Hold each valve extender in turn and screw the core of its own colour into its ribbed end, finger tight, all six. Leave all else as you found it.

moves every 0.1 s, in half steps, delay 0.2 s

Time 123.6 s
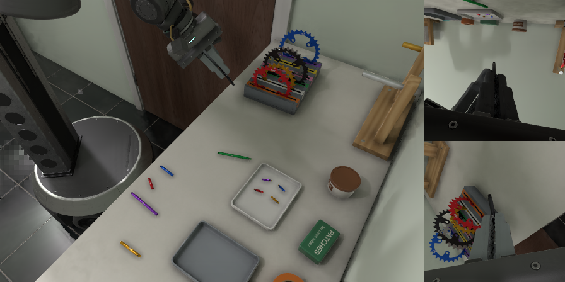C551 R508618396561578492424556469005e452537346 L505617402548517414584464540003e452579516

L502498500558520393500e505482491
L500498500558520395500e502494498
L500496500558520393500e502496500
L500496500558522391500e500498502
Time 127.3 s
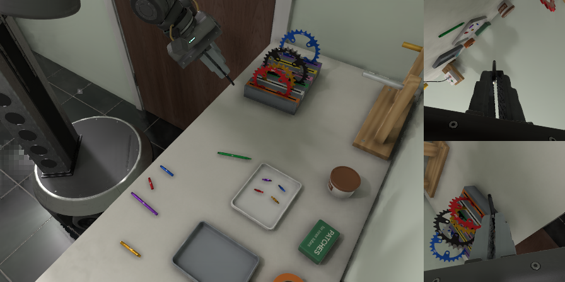C551 R508617396561578492424557469005e452537346 L505617402548517414572437528013e430605510

L500498500442480607500e502498500
L500500500442480607500e502500502
L500500500442478607500e500500500
L500500500440478609500e500500500
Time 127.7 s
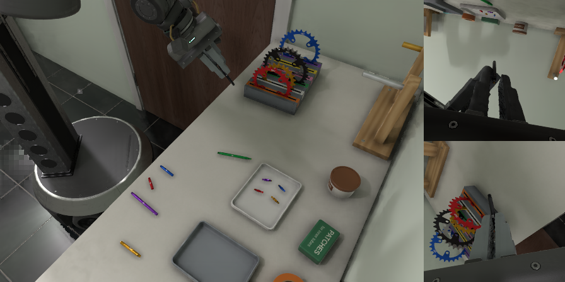C551 R508617396561578492424557469005e452537346 L505617402548517414586509550013e430605510

L498498500440478609500e502498502
L498500500442480609500e502500502
L500500502442480607500e502500502
L500500500440478607500e500500498
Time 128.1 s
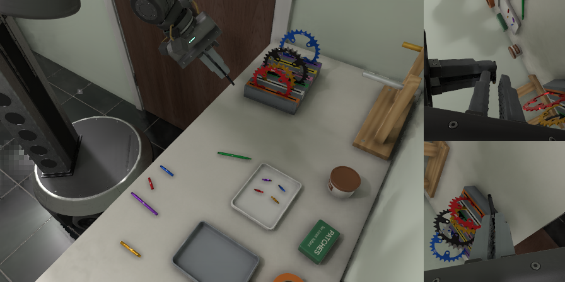C551 R508617396561578492424557469005e452537346 L505617402549517414541582540013e430605510

L500498500440478609500e500498500
L500500500440478609500e498500498
L500500502445480600487e500500500
L500500500465486565500
